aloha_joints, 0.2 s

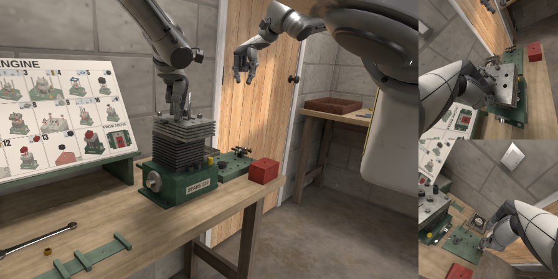R joints 93 81 -87 134 62 -68 82, 592 -249 352, 0 0 -100, 100 -1 0, 12, tips 15 30 134, 16 70 136, 7 47 79, -11 44 71. L joints 106 51 -113 118 63 -25 54, 611 17 258, 0 0 -100, -59 81 0, 2, tips 16 -38 134, 17 -64 136, 7 -49 68, -11 -46 60. Torso joints 691. Base. Camera 42 512 422, 64 -71 -29, -73 -68 6
[1.844, 0.893, -1.964, 2.053, 1.092, -0.441, 0.940, 0.02, 0.016, -0.038, 0.134, 0.017, -0.064, 0.136, 0.007, -0.049, 0.068, -0.011, -0.046, 0.060, 1.620, 1.421, -1.523, 2.345, 1.087, -1.178, 1.438, 0.12, 0.015, 0.030, 0.134, 0.016, 0.070, 0.136, 0.007, 0.047, 0.079, -0.011, 0.044, 0.071, 0.691, 0.000, 0.000, 0.000]

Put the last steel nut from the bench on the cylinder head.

[1.760, 0.880, -1.858, 2.115, 0.871, -0.769, 1.416, 0.03, 0.016, -0.037, 0.134, 0.017, -0.064, 0.136, 0.007, -0.049, 0.068, -0.011, -0.046, 0.060, 1.619, 1.422, -1.523, 2.345, 1.086, -1.177, 1.438, 0.11, 0.015, 0.030, 0.135, 0.016, 0.070, 0.136, 0.007, 0.047, 0.080, -0.011, 0.043, 0.071, 0.691, 0.000, 0.000, 0.000]
